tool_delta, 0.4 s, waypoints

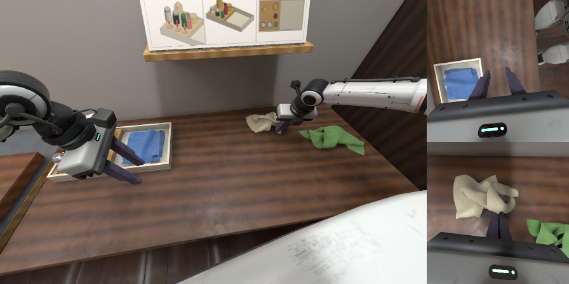R 302 484 508, 1 93 38, 100 0 -2, 2. L -209 370 219, 25 96 12, 15 8 -98, 45. Base. Head -19 49. Camera 1302, 0 75 66, 100 0 0

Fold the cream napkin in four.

R495501483500499500498 L500500500500500500500 B500500500 E501500
